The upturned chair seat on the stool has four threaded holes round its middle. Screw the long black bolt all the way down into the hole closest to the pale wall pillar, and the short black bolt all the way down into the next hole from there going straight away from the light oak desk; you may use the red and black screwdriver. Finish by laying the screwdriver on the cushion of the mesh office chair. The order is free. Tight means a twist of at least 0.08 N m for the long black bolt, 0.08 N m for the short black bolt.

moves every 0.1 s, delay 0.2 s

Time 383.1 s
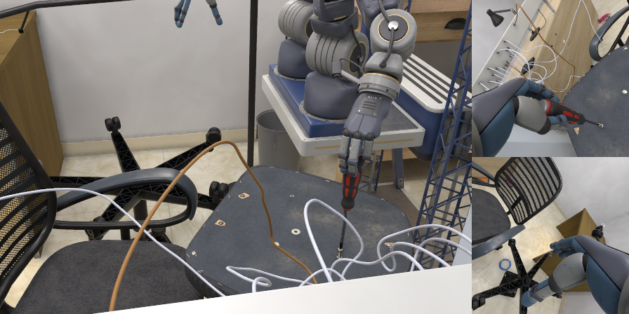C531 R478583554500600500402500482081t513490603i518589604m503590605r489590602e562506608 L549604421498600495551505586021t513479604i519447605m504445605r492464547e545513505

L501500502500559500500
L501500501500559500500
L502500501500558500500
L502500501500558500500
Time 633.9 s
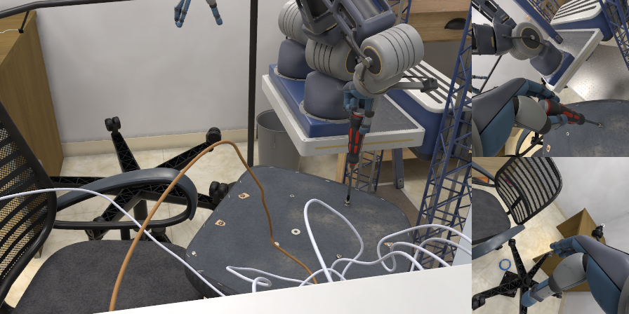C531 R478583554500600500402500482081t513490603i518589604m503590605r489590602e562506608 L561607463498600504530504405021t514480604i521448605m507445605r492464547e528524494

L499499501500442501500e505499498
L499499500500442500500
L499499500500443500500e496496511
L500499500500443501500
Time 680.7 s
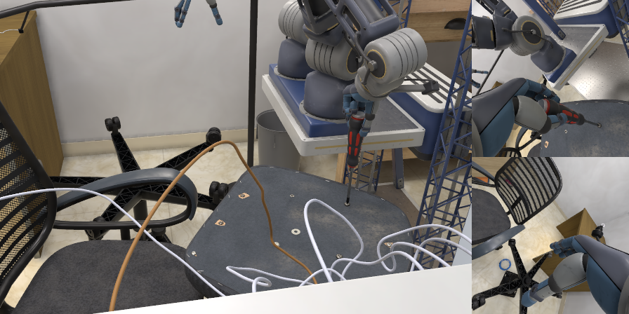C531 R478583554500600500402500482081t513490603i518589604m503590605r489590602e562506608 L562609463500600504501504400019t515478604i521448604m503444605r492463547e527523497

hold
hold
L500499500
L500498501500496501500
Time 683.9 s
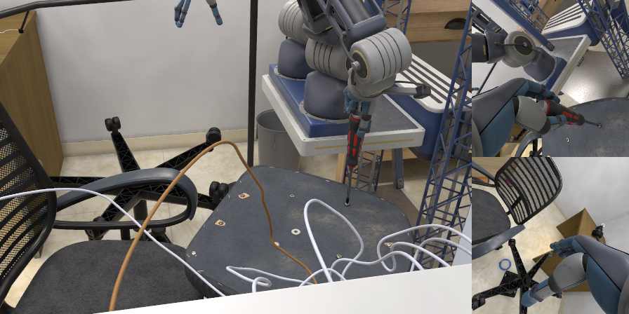C531 R478583554500600500402500482081t513490603i518589604m503590605r489590602e562506608 L562609463500600504497504400020t512479604i520449605m504445605r492463547e527523497

L500498500500497501500
L500499501500477501500
L500499501500455501500
L500499501500444501500e507505485
L499499501500442501500
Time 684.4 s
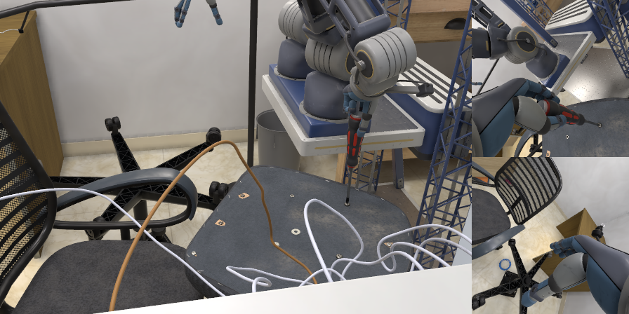C531 R478583554500600500402500482081t513490603i518589604m503590605r489590602e562506608 L562609463499600504521504402020t512479604i520449605m504445605r492463547e529524494

L499499501500443501500
L499499500500443501500
L499499500500442500500e498494512
L499499500500446500500
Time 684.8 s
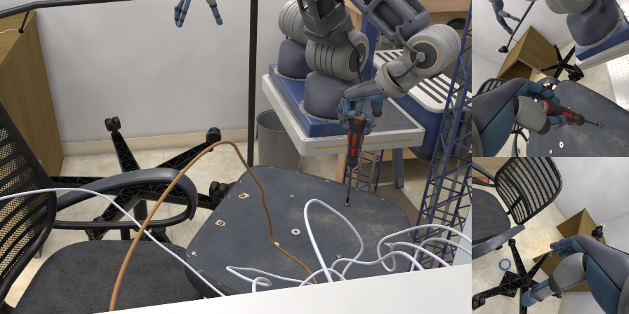C531 R478583554500600500402500482081t513490603i518589604m503590605r489590602e562506608 L561609463496600501588504452020t512479604i520449605m504445605r492463547e532523493

L500501500500467501500
L501503500499491501500
L501504500499515500500e502505491
L501503501500532500500e504507486
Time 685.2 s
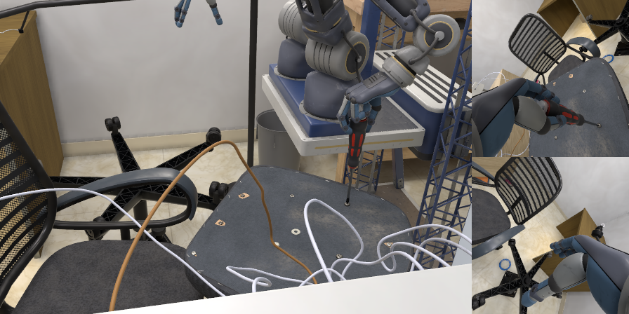C531 R478583554500600500402500482081t513490603i518589604m503590605r489590602e562506608 L560609463495600499599505513020t512479604i520449605m504445605r492463547e530521497

L502503501500539500500
L502503501500540500500
L501503500500540500500
L501503500500541500500e494507492
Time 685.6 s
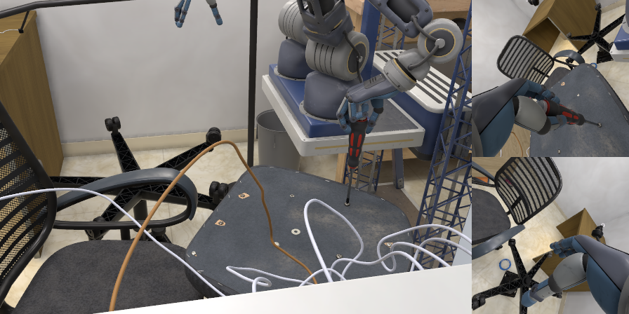C531 R478583554500600500402500482081t513490603i518589604m503590605r489590602e562506608 L561609463495600500595505470020t512479604i520449605m504445605r492463546e532523493

L502503500500541500500
L502503500501541500500
L501503500501541500500
L501503500500541500500
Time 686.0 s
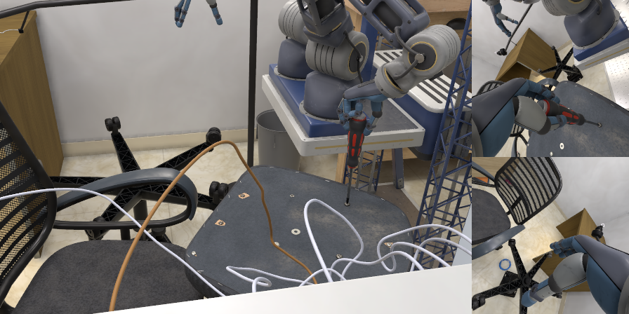C531 R478583554500600500402500482081t513490603i518589604m503590605r489590602e562506608 L561609463497600503563504423020t512479604i520449605m504445605r492463546e530524492

L501503499500540500500
L501503499500538500500
L501503499501525500500
hold
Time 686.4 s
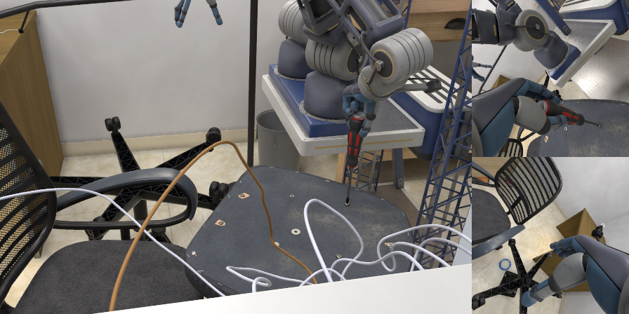C531 R478583554500600500402500482081t513490603i518589604m503590605r489590602e562506608 L562609463499600504511504401020t512479604i520449605m504445605r492463546e527523496

hold
hold
L500500500
L500498500500498500500
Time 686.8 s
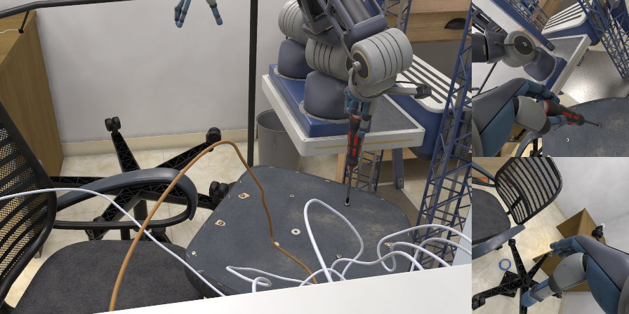C531 R478583554500600500402500482081t513490603i518589604m503590605r489590602e562506608 L562609463500600504497504400020t512479604i520449605m504445605r492463546e527523497

L500498501500477500500i498504499
L500499501500455501500
L500499501500445501500e507505485
L499499501500443501500
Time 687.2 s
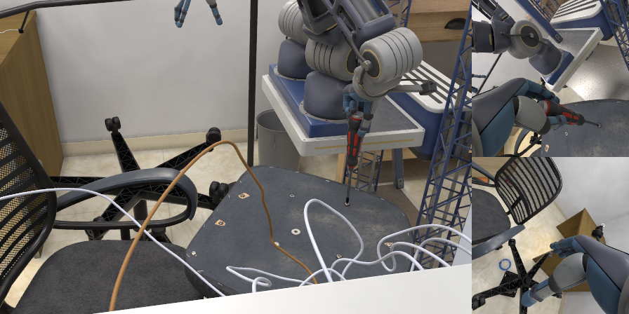C531 R478583554500600500402500482081t513490603i518589604m503590605r489590602e562506608 L561609463499600504531504405020t512479604i519449605m504445605r492463547e529524494

L499499501500442501500
L499499500500442501500e504495505
L499499499499443501500
L499499499499447501500e493494516
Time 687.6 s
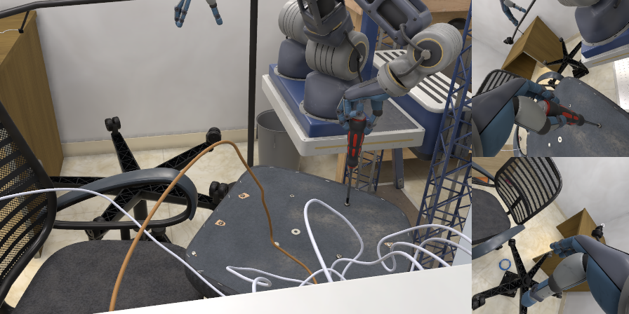C531 R478583554500600500402500482081t513490603i518589604m503590605r489590602e562506608 L561609463496600501593504463020t512479604i519449605m504445605r492463547e531523493

L500501500500466501500
L501504500500491500500
L501504500499514500500
L501503501499529500500
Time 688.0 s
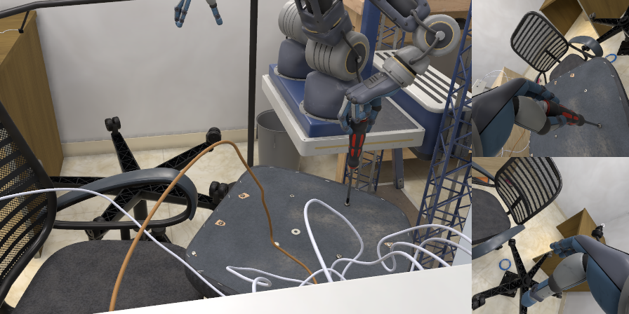C531 R478583554500600500402500482081t513490603i518589604m503590605r489590602e562506608 L560609463495600499599505513020t512480604i519449605m504445605r492463546e529522497

L502503501500535500500
L502503501500534500500e500508487
L501503501500522500500
L500503500500509500500
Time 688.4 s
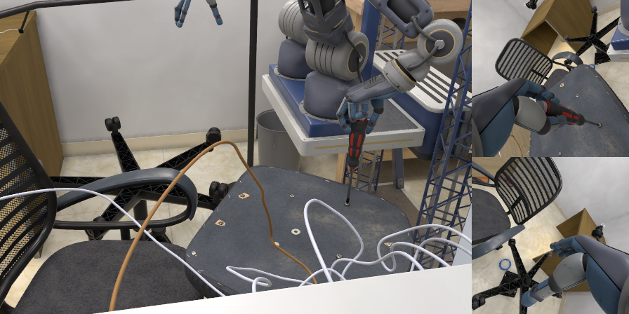C531 R478583554500600500402500482081t513490603i518589604m503590605r489590602e562506608 L561609463495600500595505469020t512480604i519449605m504445605r492463546e531523493

hold
hold
L501503501500511500500
L501503501500521500500
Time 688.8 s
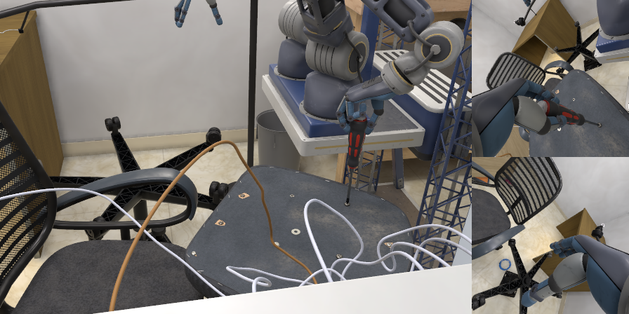C531 R478583554500600500402500482081t513490603i518589604m503590605r489590602e562506608 L561609463495600501593505463020t512480604i519449605m504445605r492463546e531524493

L501503500500525500500
L501503500500523500500
L501503500500515500500
L501503500
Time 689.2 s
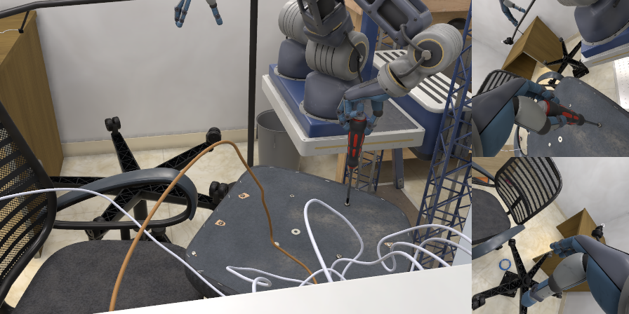C531 R478583554500600500402500482081t513490603i518589604m503590605r489590602e562506608 L561609463496600502578504437020t512480604i519449605m504445605r492463546e531524492

hold
hold
L501503500500512500500t496478492
L501503500500521500500
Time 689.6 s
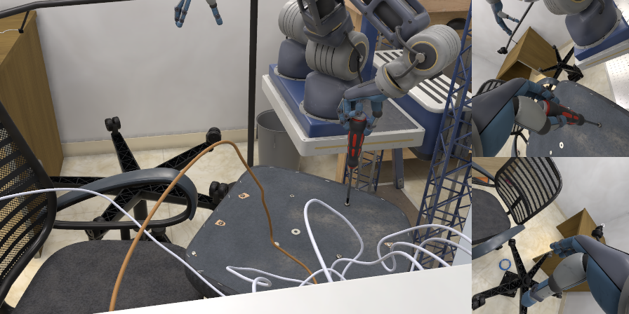C531 R478583554500600500402500482081t513490603i518589604m503590605r489590602e562506608 L561609463496600502575504434020t512480604i519449605m504445605r492463546e531524492

L501503500500524501500
L501503500500523501500
L501503500500516500500
hold
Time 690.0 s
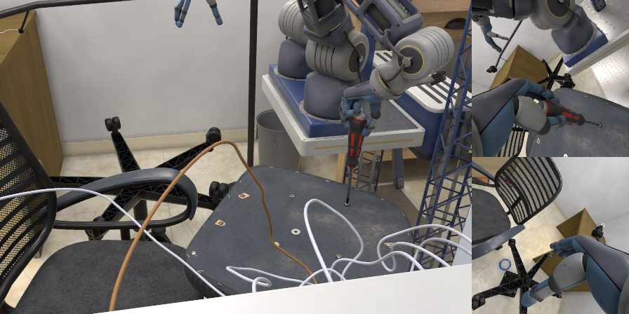C531 R478583554500600500402500482081t513490603i518589604m503590605r489590602e562506608 L561609463497600503552504414020t512480604i519449605m504445605r492463546e530524493

hold
L501503500500511500500
L501503500500521500500
L501503499501525500500
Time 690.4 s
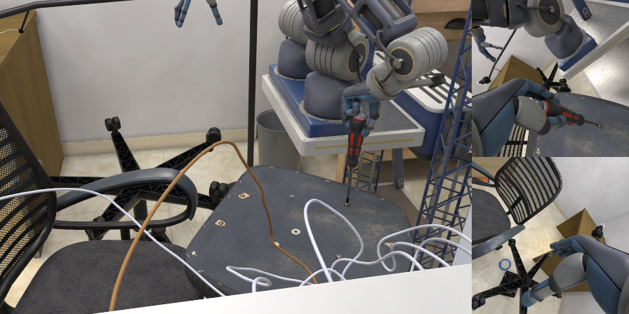C531 R478583554500600500402500482081t513490603i518589604m503590605r489590602e562506608 L561609463498600503542504410020t512480604i519449605m504445605r492463546e529524493

L501503499501523500500
L500503499500515501500
L500503500e495503499
Le495504497
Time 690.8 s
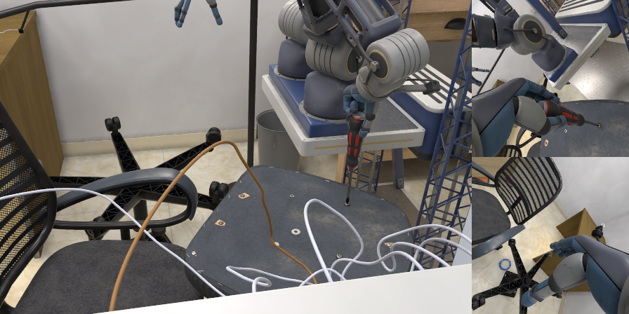C531 R478583554500600500402500482081t513490603i518589604m503590605r489590602e562506608 L562609463499600504515504401020t512480604i519449605m504445605r492463546e528523495

hold
L501503499500504500500
L501503499500513500500
L501503499500523500500e490503506
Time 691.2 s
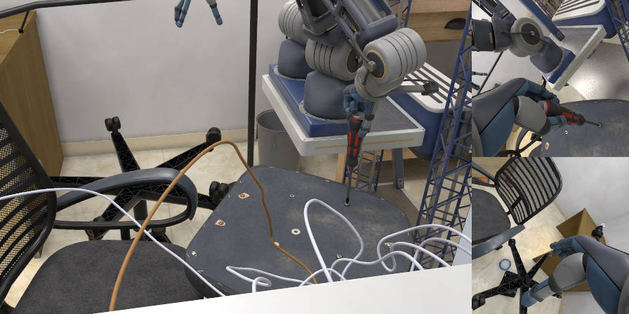C531 R478583554500600500402500482081t513490603i518589604m503590605r489590602e562506608 L562609463499600504513504401020t512480604i519449605m504445605r492463546e527524495

L500503499501529500500e470513507
L500503499501530500500e455524508
L500503500501529500500e453527510
L500503500500526500500e461525512
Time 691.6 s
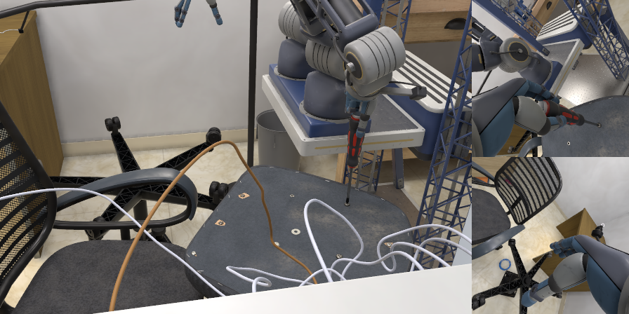C531 R478583554500600500402500482081t513490603i518589604m503590605r489590602e562506608 L562609463501600504477504403020t512480604i519449605m504445605r492463546e516528499

L500503500500517500500
L500503499501507500500
hold
L501503500
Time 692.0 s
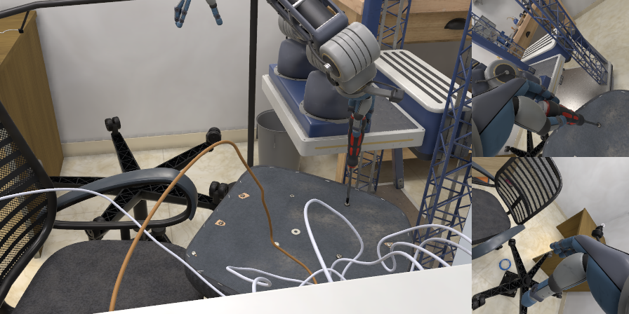C531 R478583554500600500402500482081t513490603i518589604m503590605r489590602e562506608 L562609463502600503455504411020t511480604i519449605m504445605r492463546e506534502

L501502500
L500500500e496505499
L500498500501497500500e492510495
L500498501501477501500e491522478
L501498501500455501500
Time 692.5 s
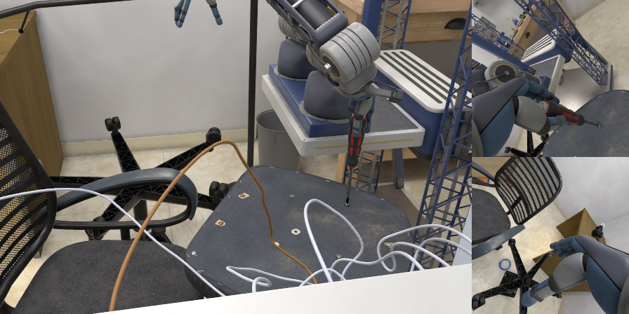C531 R478583554500600500402500482081t513490603i518589604m503590605r489590602e562506608 L562609463502600503455504411020t511480604i519449605m504445605r492463547e505536502

L500499501500445501500
L500499502500443501500e522504468
L500500501500443501500e535482482
L500500501500443501500e548461499
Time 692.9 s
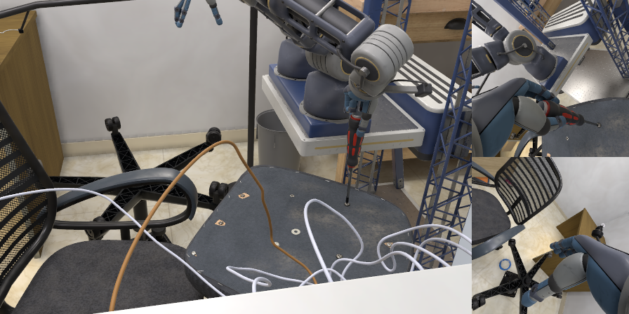C531 R478583554500600500402500482081t513490603i518589604m503590605r489590602e562506608 L561608463499600504520504402020t511480604i519449605m504445605r492463547e509542487

L499498501500442501500e549456513
L499498501500442501500e534467517
L499499500500442501500
L499499500500442501500
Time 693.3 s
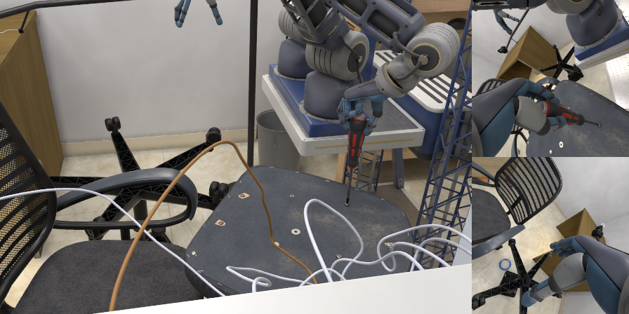C531 R478583554500600500402500482081t513490603i518589604m503590605r489590602e562506608 L561608463496600501588504452020t511480604i519449605m504445605r492463547e527527490

L499499500499442500500e480501518
L500499499499447500500
L500501499499467501500
L501503500500492501500
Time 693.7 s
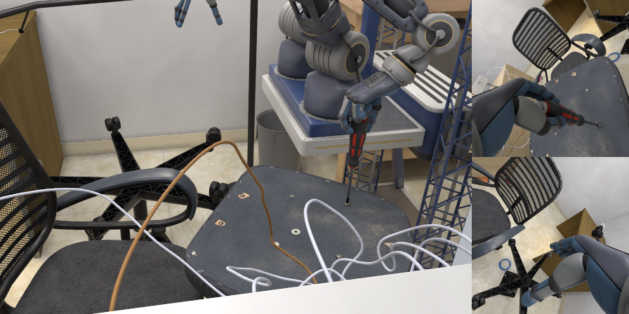C531 R478583554500600500402500482081t513490603i518589604m503590605r489590602e562506608 L560608463496600497593505536020t510480604i519449605m504445605r492463547e520526497

L501503501500523499500e513499489
L501503502500547499500
L502503501500557500500e523499480
L502503501500560500500
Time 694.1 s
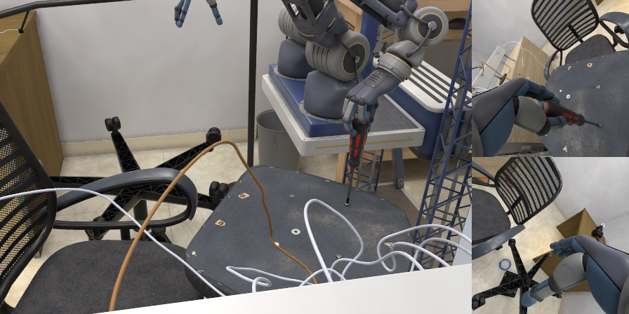C531 R478583554500600500402500482081t513490603i518589604m503590605r489590602e562506608 L560609463496600497594505533020t511480604i519449605m504445605r492463546e524525495

L502503501500560500500e506506487
L503503501500560500500
L502503500500560500500
L502503499500560500500e486506502
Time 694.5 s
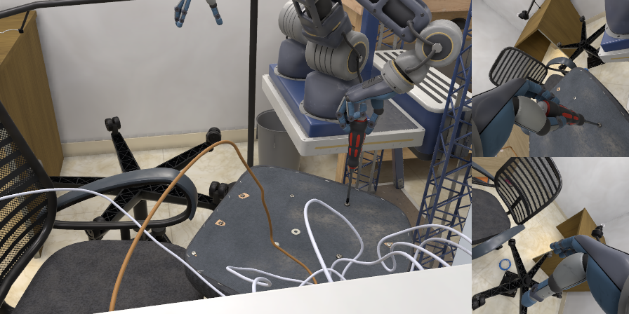C531 R478583554500600500402500482081t513490603i518589604m503590605r489590602e562506608 L561609463496600501586504450020t511480604i519449605m504446605r492463546e528526491

L502503499500560500500
L502502499501556500500t498478493
L501502499501536500500
L500502499501515500500
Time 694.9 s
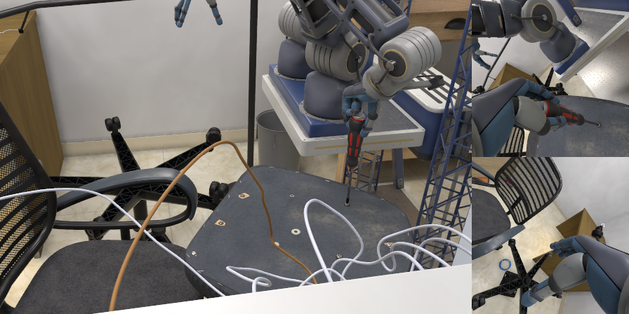C531 R478583554500600500402500482081t513490603i518589604m503590605r489590602e562506608 L562609463499600503518503402020t511480604i519449605m504446605r492463546e523526495

hold
L501502500
hold
L501500500
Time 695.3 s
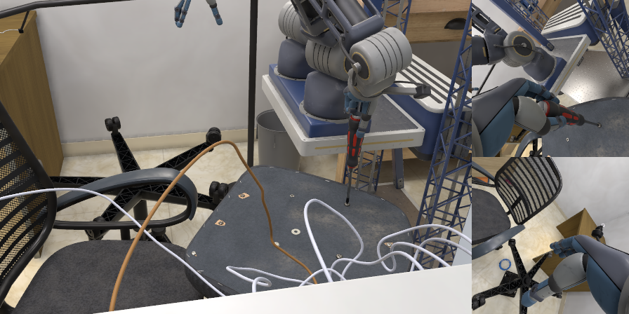C531 R478583554500600500402500482081t513490603i518589604m503590605r489590602e562506608 L562609463500600504496504400020t511480604i519449605m504446605r492463546e522526496

L501498500500497501500
L500498501500477501500e501506489
L500498501500455501500
L500499501500444501500
L499499501500442501500
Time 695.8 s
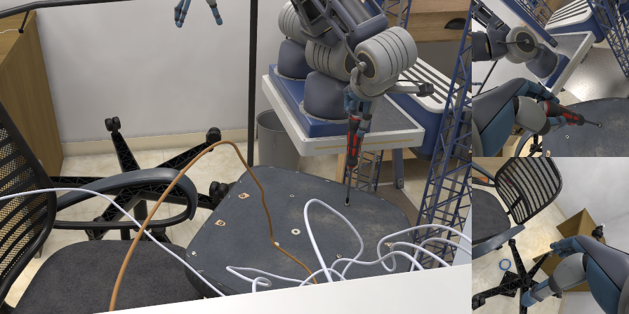C531 R478583554500600500402500482081t513490603i518589604m503590605r489590602e562506608 L561609463499600504521504402020t511480604i519449605m504445605r492463547e523527493

L499499501500443501500e505501494
L499499500500443501500
L499499499500443501500e496499505
L499499499500442501500
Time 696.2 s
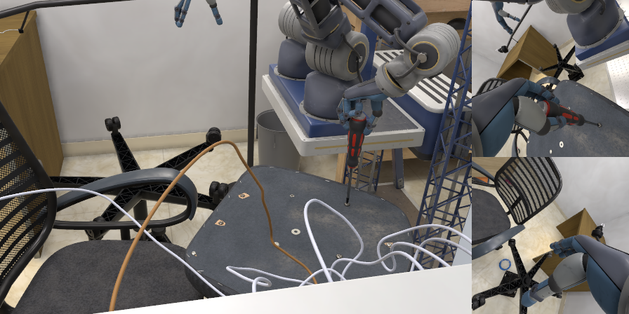C531 R478583554500600500402500482081t513490603i518589604m503590605r489590602e562506608 L561608463496600501588504452020t511480604i519449605m504445605r492463547e526528490

L500499500500442500500e479503515
L500499500499447500500
L500501499499467500500
L501503500500492500500e495504499
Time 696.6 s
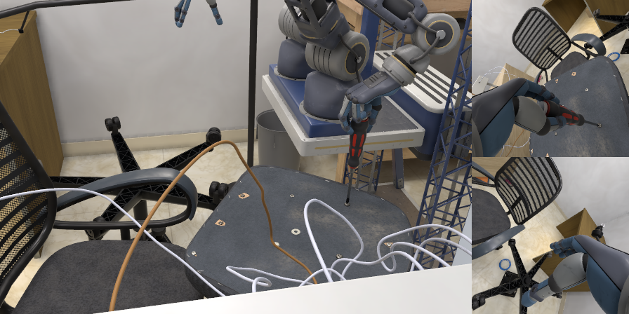C531 R478583554500600500402500482081t513490603i518589604m503590605r489590602e562506608 L560608463496600498593504536020t510480604i519449605m504445605r492463547e518529496

L501503501500523500500t500478493
L501503501500547500500e526494483
L502502501500557500500
L502502502500560500500e515501485
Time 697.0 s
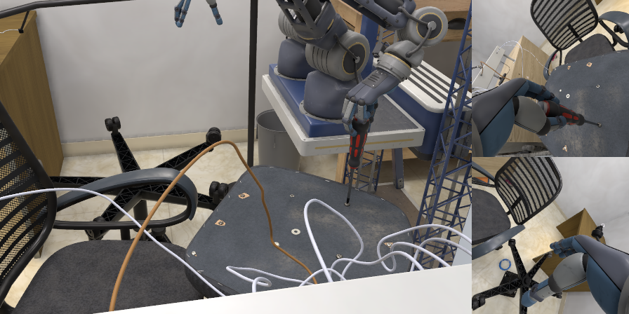C531 R478583554500600500402500482081t513490603i518589604m503590605r489590602e562506608 L560609463496600497594505533020t511480604i519449605m504446605r492463546e522528493

L502502501500560500500
L502502500500560500500
L502502500500560500500e495504499
L503502500501560500500
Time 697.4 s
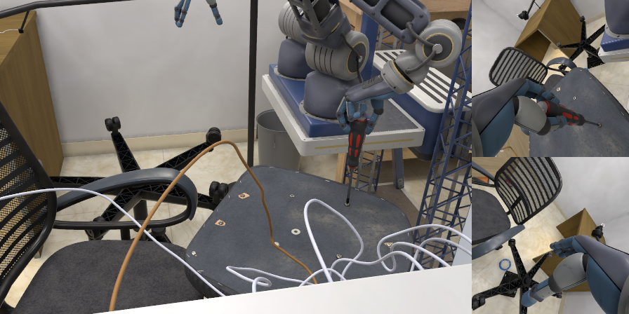C531 R478583554500600500402500482081t513490603i518589604m503590605r489590602e562506608 L561609463496600501586504450020t511480604i519449605m504446605r492463546e526528490

L502502499501560500500
L502502499500556500500
L501502499500536500500
L500502499501515500500
